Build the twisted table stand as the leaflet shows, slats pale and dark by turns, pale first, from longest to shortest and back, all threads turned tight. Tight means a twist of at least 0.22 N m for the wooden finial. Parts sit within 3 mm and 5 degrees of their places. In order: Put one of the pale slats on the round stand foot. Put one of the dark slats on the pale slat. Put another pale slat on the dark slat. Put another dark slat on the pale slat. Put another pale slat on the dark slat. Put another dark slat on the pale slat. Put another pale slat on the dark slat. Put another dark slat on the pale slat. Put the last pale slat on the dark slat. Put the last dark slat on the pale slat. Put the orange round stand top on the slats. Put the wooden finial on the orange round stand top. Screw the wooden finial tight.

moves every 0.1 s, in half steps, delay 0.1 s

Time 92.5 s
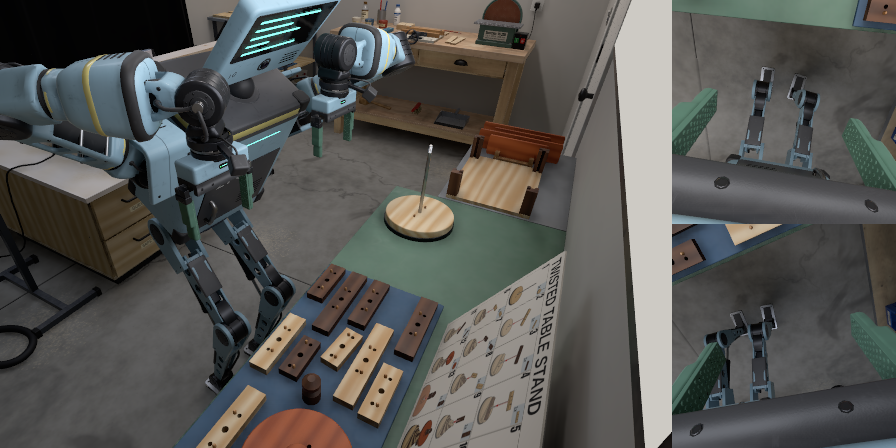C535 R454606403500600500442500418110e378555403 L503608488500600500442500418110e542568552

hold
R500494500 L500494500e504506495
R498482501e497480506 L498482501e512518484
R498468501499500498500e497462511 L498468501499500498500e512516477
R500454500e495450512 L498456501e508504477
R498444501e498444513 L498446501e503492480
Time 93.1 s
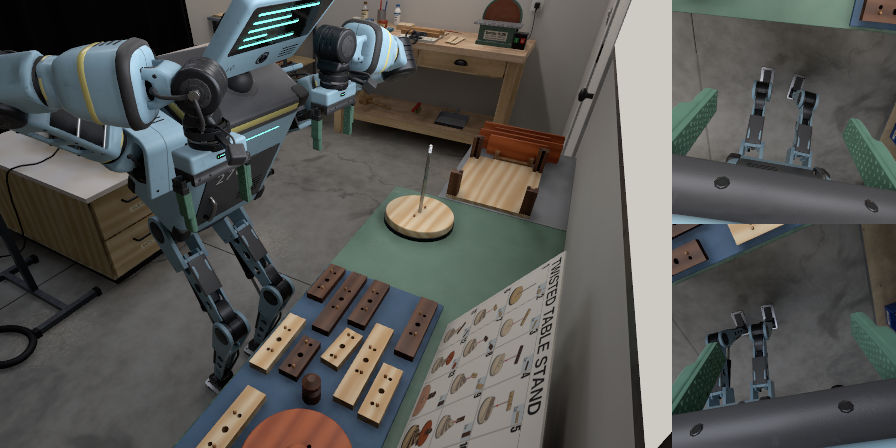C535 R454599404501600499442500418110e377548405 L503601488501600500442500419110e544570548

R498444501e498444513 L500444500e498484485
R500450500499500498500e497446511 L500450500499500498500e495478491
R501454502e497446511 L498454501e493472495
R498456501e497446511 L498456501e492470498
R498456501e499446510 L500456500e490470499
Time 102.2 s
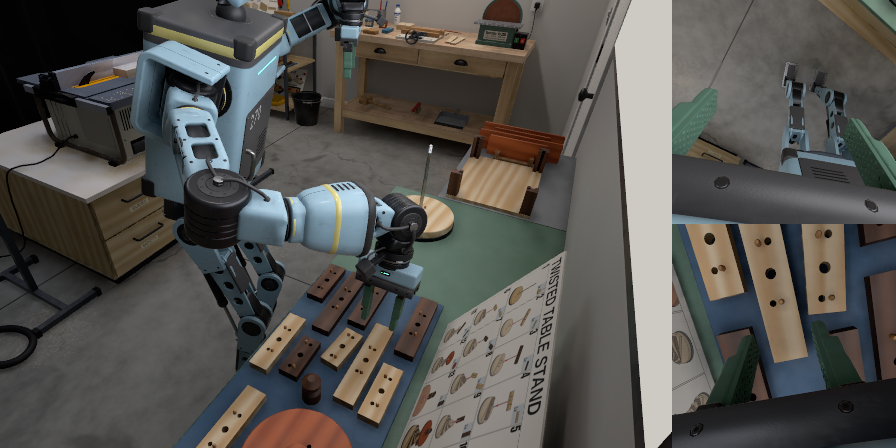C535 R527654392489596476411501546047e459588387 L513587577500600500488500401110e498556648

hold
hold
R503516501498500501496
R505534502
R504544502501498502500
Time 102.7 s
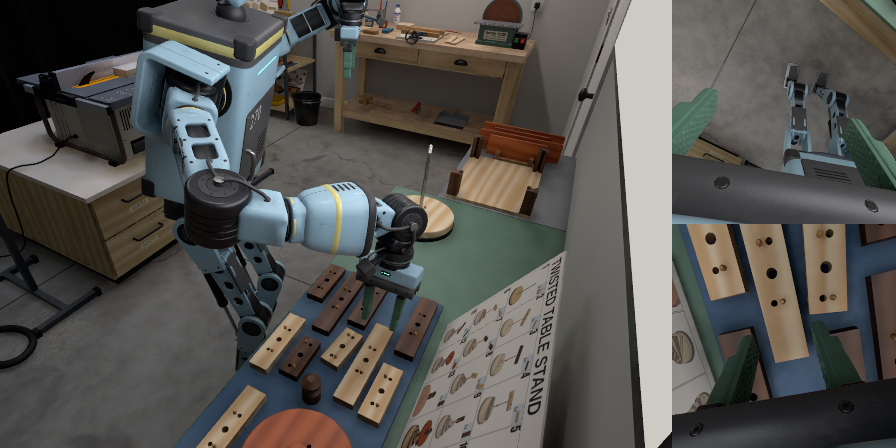C535 R528656392488596476411501546043e460590388 L513587577500600500488500401110e499556648

R503542501
R503534501500500500500
R502524499
R500520500
R498518501
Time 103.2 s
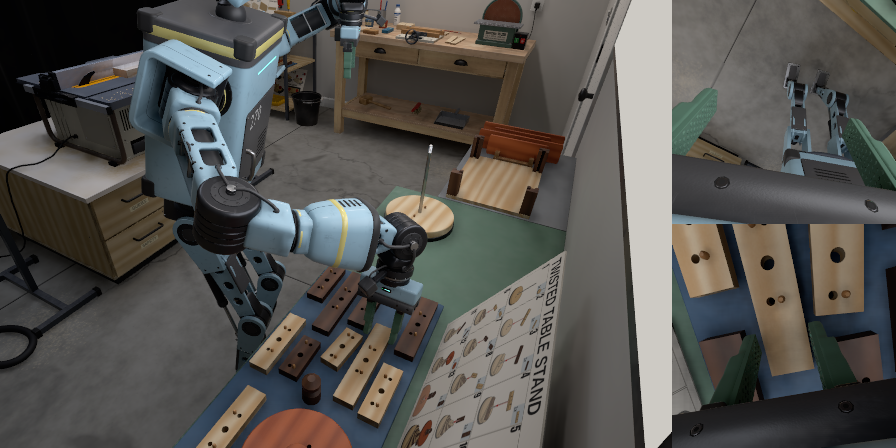C535 R528665392488596476411500545043e462593389 L513587577500600500488500401110e499556648

R500512500
hold
hold
R501498502500500500460
R500500500500500500460
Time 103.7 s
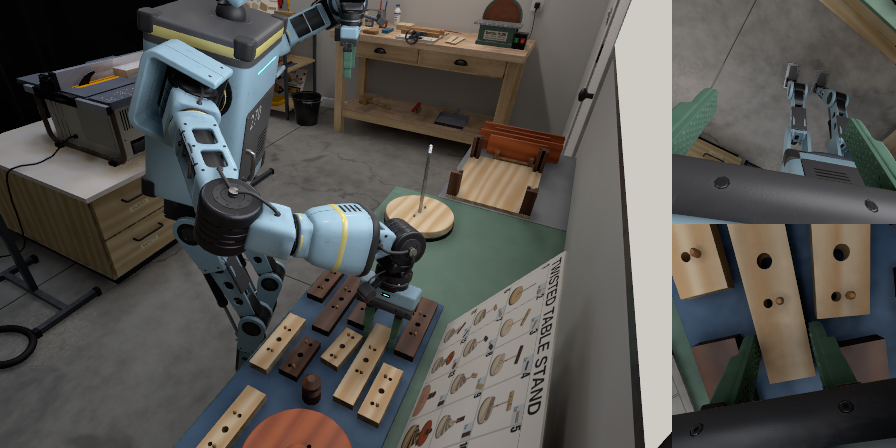C535 R528668392488596476411500545043e462594389 L513587577500600500488500401110e499556648

R500500500500500500461
hold
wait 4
R500480500
R501458502
R503438505500496500500
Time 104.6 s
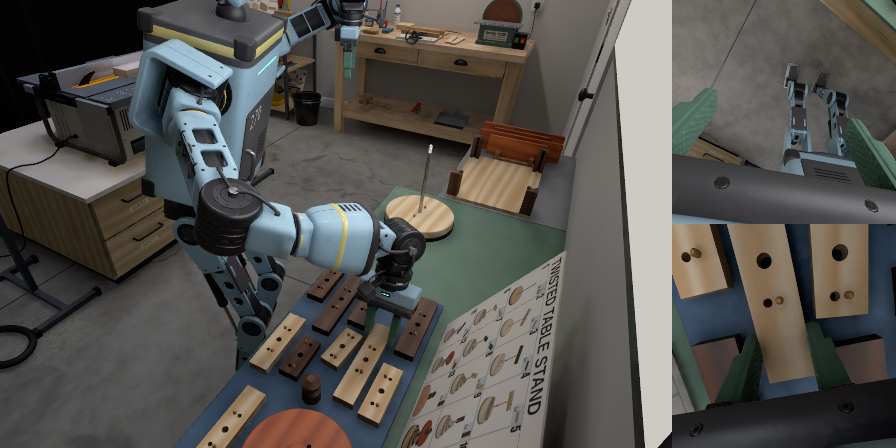C535 R528665392488596476411500545038e461592389 L513587577500600500488500401110e499556648

R505430509500492500500
R509440516500484500500
R515460526499476503500e510482501
R521474534499466503500
R527476544500458500500
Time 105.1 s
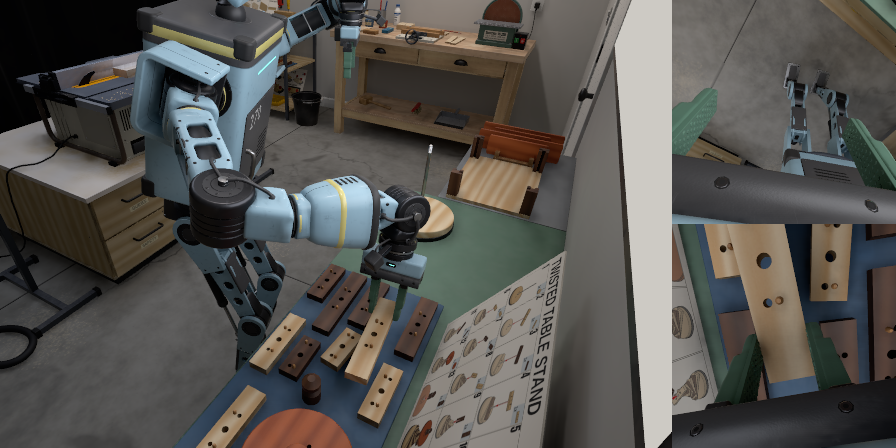C535 R531650396491596474405500532038e463588388 L513587577500600500488500401110e499556648

R531474554500448500500
R536470560500442500500
R539468565500438500500
R539468568500436500500
R539466570500434500500e529486515
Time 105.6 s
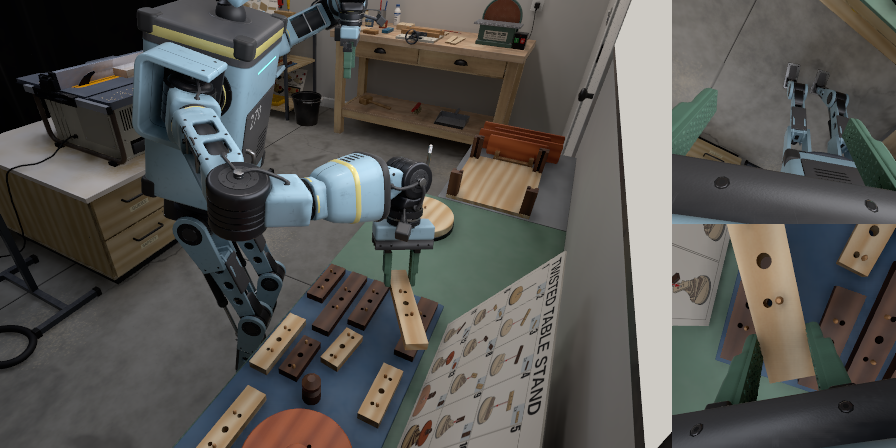C535 R540642412505596473402500480038e469587392 L513587577500600500488500401110e499556648

R539466570500434500500e530484517
R539466572500434500500e531486519
R539468572500434500500
R539466572500434500500
R539464572502434499500
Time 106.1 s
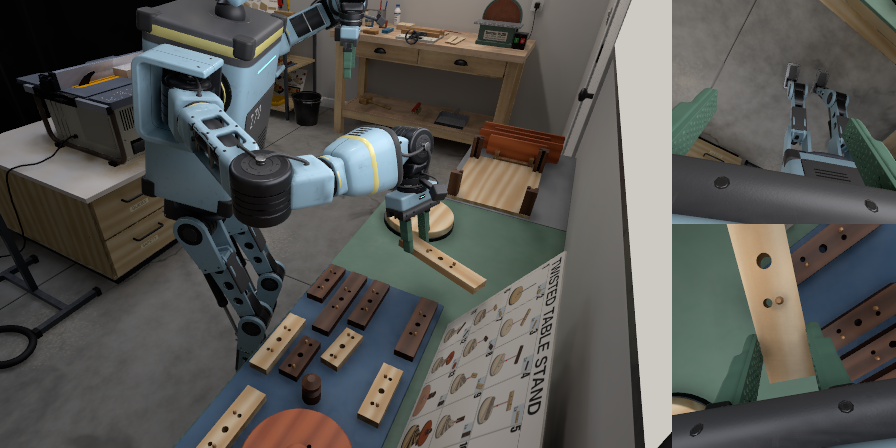C535 R550633431520596481433499426038e478583397 L513587577500600500488500401110e498556648

R539466572502434499500
R538466571500434500500
R537466573500434500500e538482531
R537466573500434500500e538480534
R534466573500434500500
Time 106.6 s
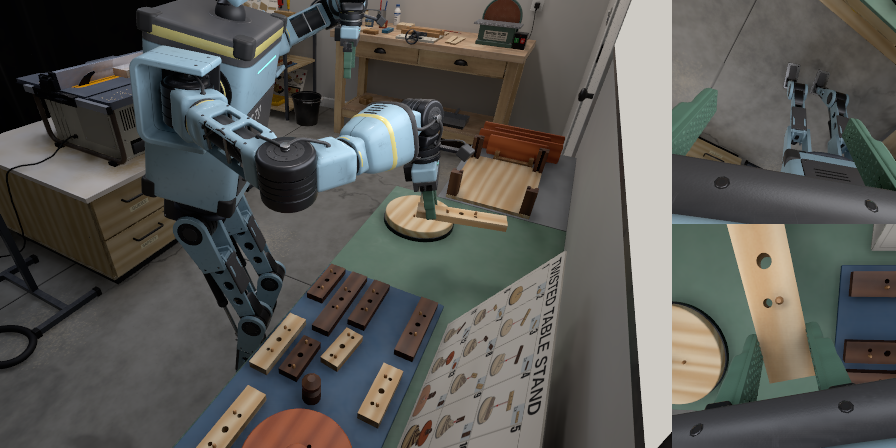C535 R561624451526596496489499401038e488580405 L513587577500600500488500401110e499556648

R534464573500434500500
R534468573500434500500
R536466572501434497500
R532468569501436497500
R529470564500440500500
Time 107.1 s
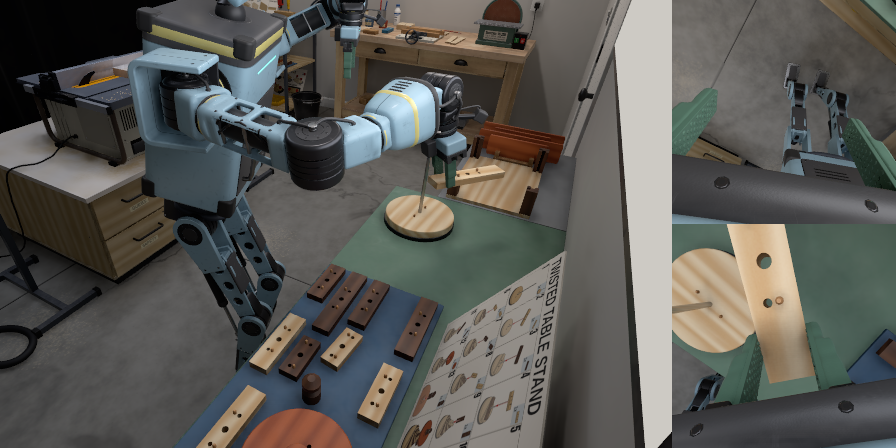C535 R570615471523597512549499413038e498576418 L513587577500600500488500401110e499556648

R525472557500448500500
R523476549499454498500e525480548
R517482538499462498500
R512486530500472500500
R510488522502480499500
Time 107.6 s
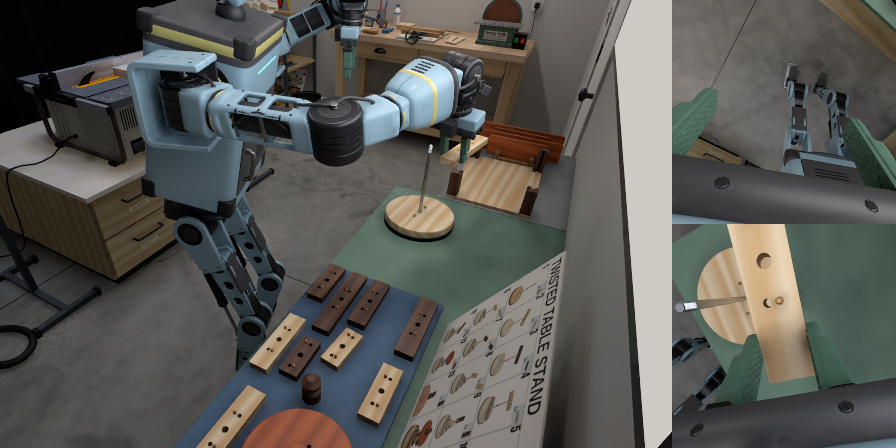C535 R575609484515597520581499442038e505572431 L513587577500600500488500401110e499556648

R508492514502488499500
R504498507500494500500
hold
hold
R499500498
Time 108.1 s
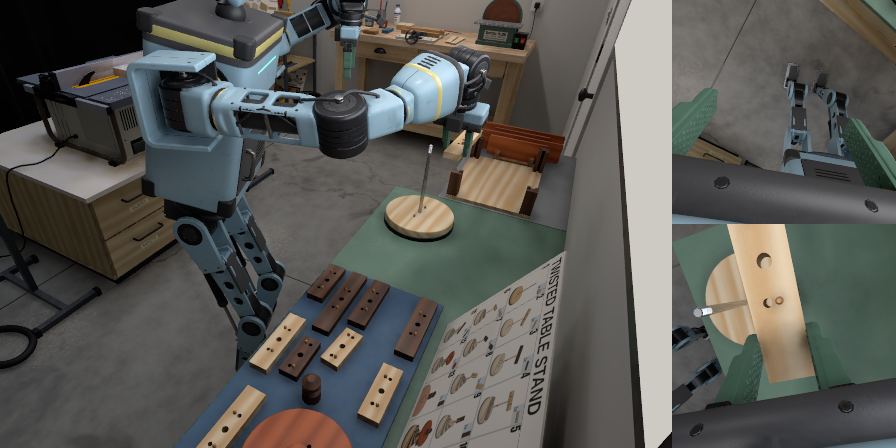C535 R577608487514597521586499449038e506572434 L513587577500600500488500401110e499556648

R496500500
R480498505499500498500
R459498509497500499500
R439498514496498500500
R428498518495498498500
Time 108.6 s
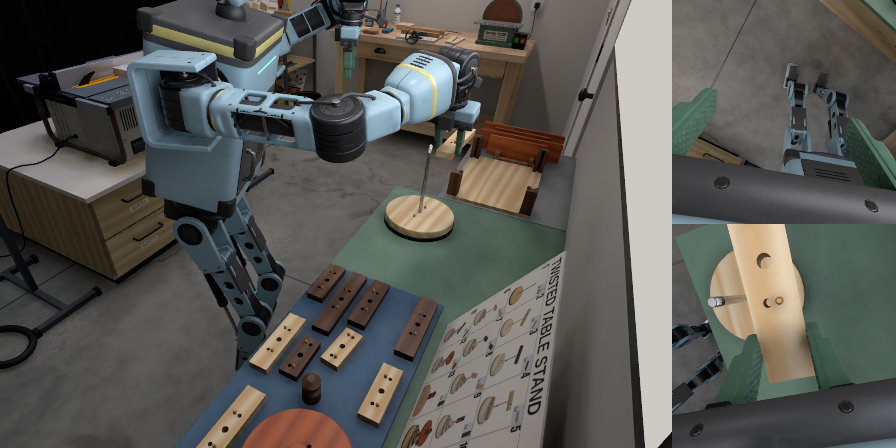C535 R569607489514597519586497449038e504573429 L513587577500600500488500401110e498556648

R434498517e485496469
R451500514497500499500
R473508509
R490516503
R500516500
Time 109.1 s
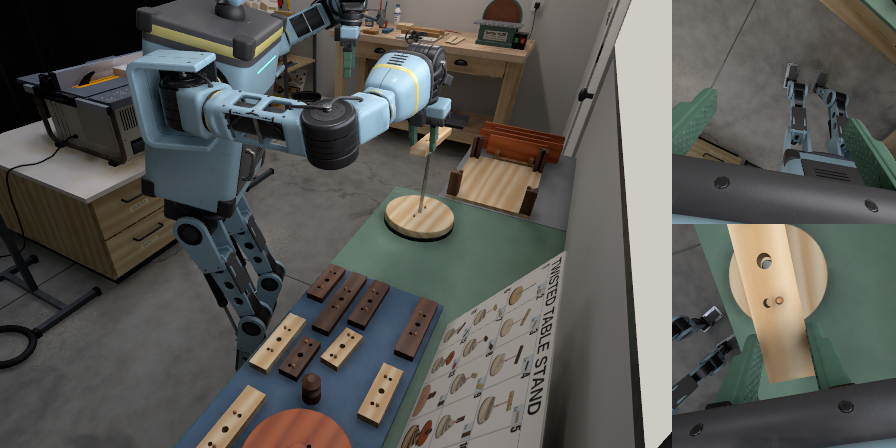C535 R558609492516597517586495449038e501573424 L513587577500600500488500401110e498556648

R502512499
R500508500
hold
hold
hold
R500510500
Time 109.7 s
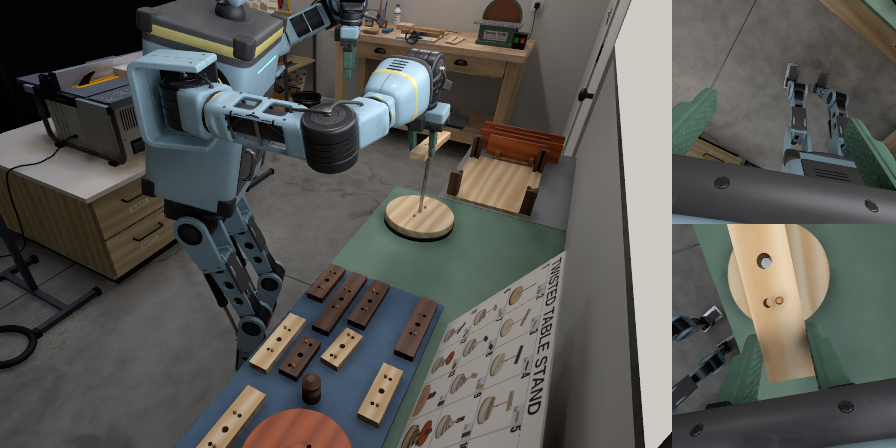C535 R558611492516597517586495449038e501574424 L513587577500600500488500401110e498556648

R499522503
R499530503
R500532500503500501500
R502536499508500502500
R501538497508500502500
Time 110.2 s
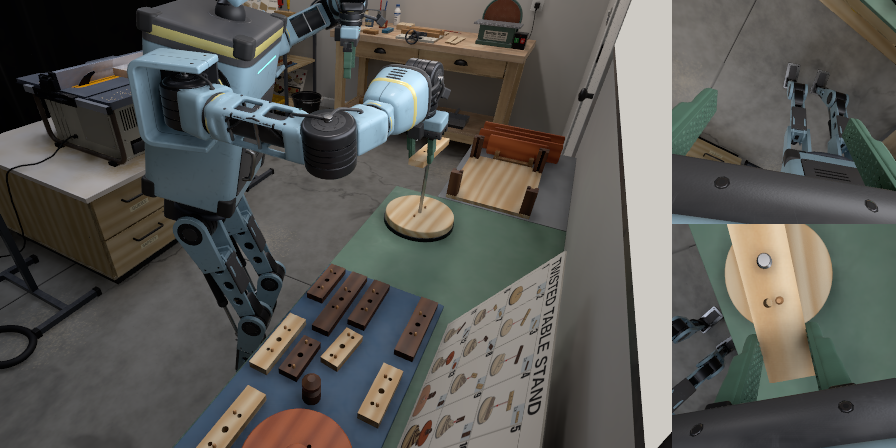C535 R558618492515597518586496449038e501579422 L513587577500600500488500401110e498556648

R501544497505500502500
R500556500
R500572500
R500584500e495534498
R500588500
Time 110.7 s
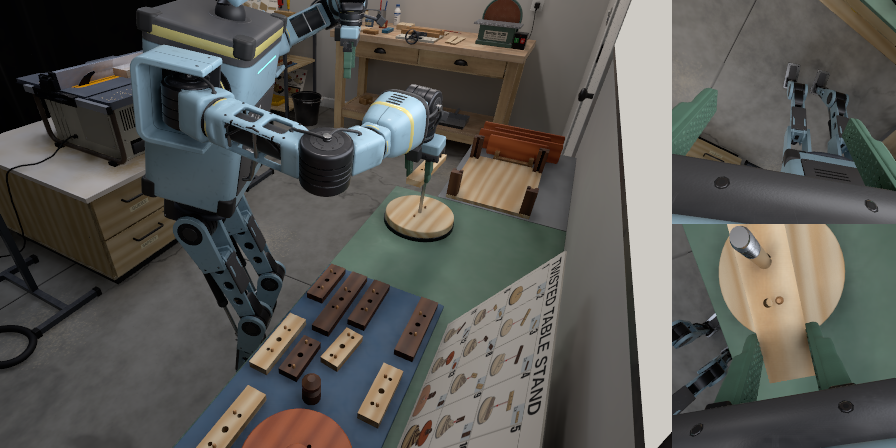C535 R558633492514597522586499449038e499588422 L513587577500600500488500401110e498556648

R500588500
R500584500
R500576500
R500560500
R500544500
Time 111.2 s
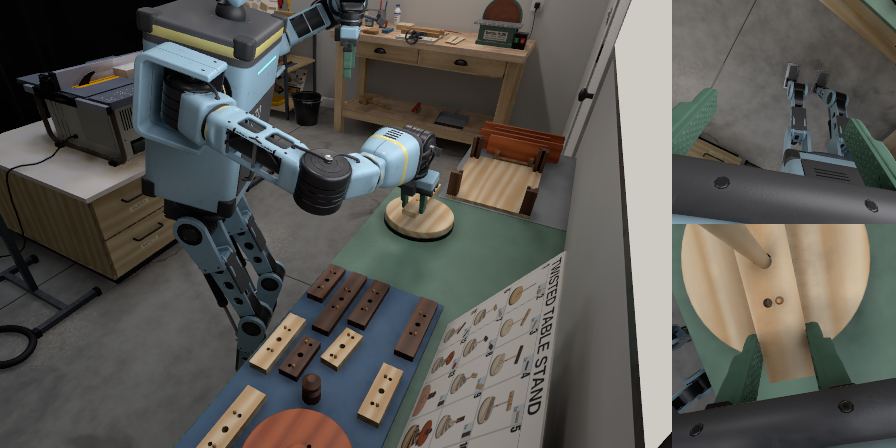C535 R558656492514597522586499449038e497598423 L513587577500600500488500401110e499556648

R500530500
R500520500
R500512500
hold
hold
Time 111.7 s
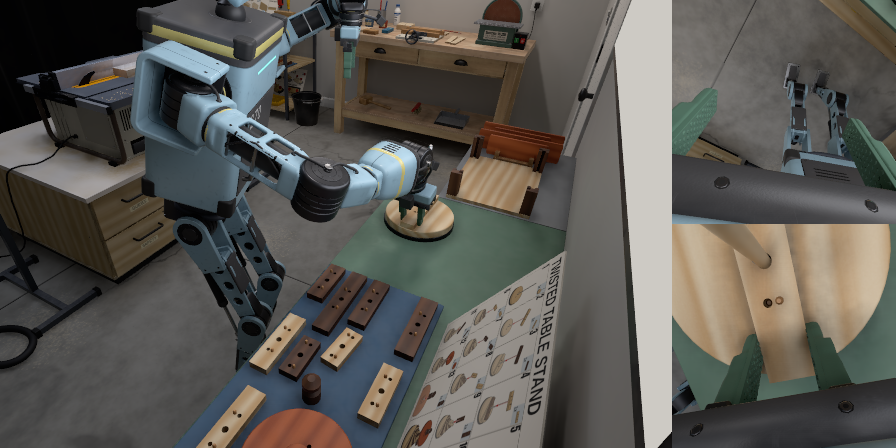C535 R558662492514597522586499449038e497600424 L513587577500600500488500401110e499556648

R500502500500500500519
hold
hold
R500498500
R498488497
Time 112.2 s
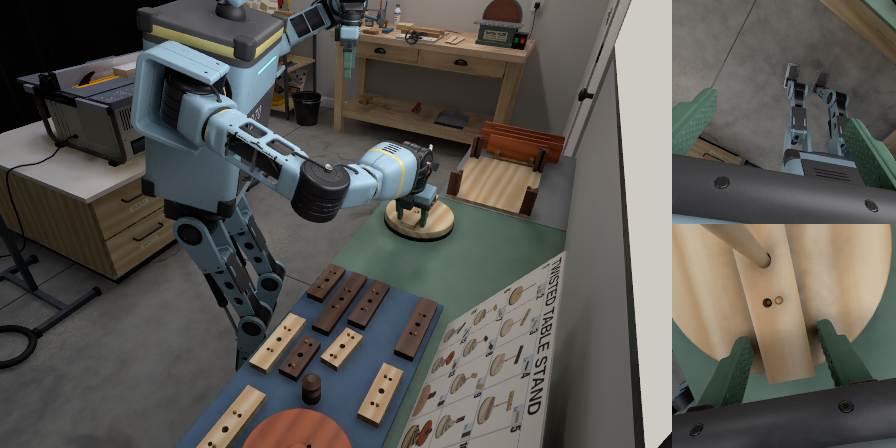C535 R558662492514597522586499449057e497601424 L513587577500600500488500401110e499556648

R495474491
R492458482e495474475
R488448470e490468466
R485452458e482472460
R487470441500498500500
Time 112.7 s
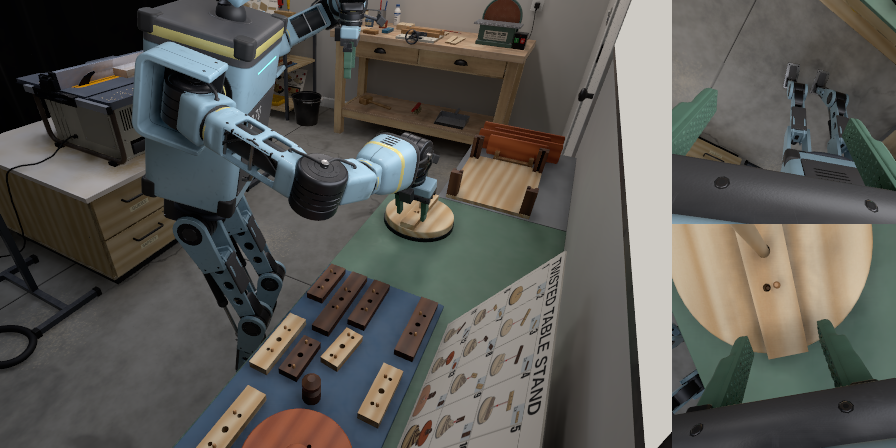C535 R556652487514597522586499449057e494595417 L513587577500600500488500401110e499556648

R486490423
R487502408
R487504399500498500500
R486504398
R486504398500498500500e450488452
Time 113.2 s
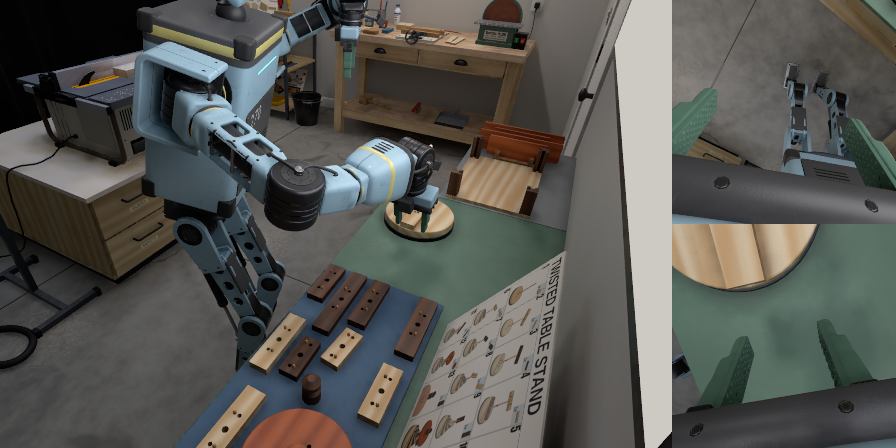C535 R552650464514597522587499451057e482593402 L513587577500600500488500401110e499556648

R486506398e451486459
R487504397500498500500e453488462
R486506398
R486506398498498501500
R486502398
